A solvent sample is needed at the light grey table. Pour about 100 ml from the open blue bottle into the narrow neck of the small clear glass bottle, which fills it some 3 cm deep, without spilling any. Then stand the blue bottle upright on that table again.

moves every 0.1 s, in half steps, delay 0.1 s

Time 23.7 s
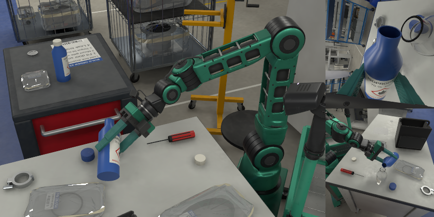C536 R452710477429551452540586531064e597633525

R503490498490500499500
R503490498490500499500
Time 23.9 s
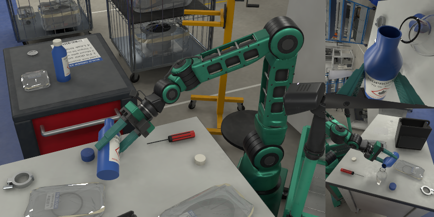C536 R452709477429549450541587528064e597633525

R503490498490500499500
R503490498493500500500
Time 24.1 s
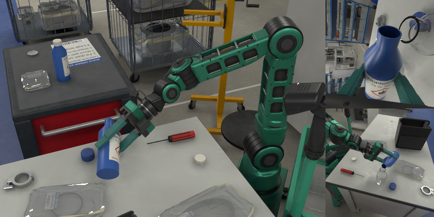C536 R452708477429548448541588525064e596633525

R502490496496500501500
R502492496496500501500
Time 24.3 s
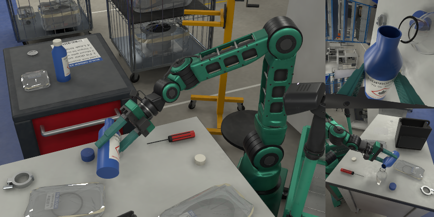C536 R452708477429547448541588524064e596633525

R503492498493500500500
R503492498
